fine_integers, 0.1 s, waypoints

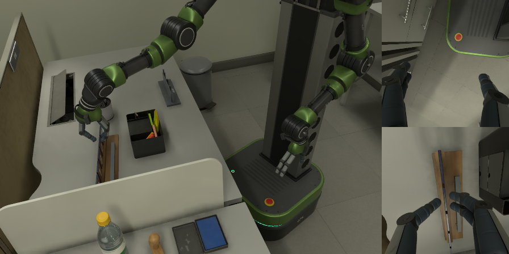R 786 -204 840, -6 3 -100, -88 48 6, 16, tips 0 -17 145, 12 16 147, -12 16 147. L 168 221 606, 17 0 -98, -98 0 -17, 126, tips 0 75 145, 12 -74 147, -12 -74 147. Base. Camera 1031 745 1649, -44 -62 -65, -79 61 -5
78565,-20425,84034,15870,-26684,-835,1558,0,-1682,14541,1152,1586,14653,-1151,1586,14653,16773,22095,60570,-21276,21331,-1856,12610,0,7518,14543,1152,-7407,14654,-1152,-7407,14654,0,0,0

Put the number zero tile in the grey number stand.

78754,-20120,82253,15957,-26627,-830,466,0,-1182,14541,1152,1086,14653,-1151,1086,14653,16776,22093,60537,-21304,21393,-1752,12610,0,7519,14542,1151,-7410,14652,-1152,-7410,14652,3,1,2
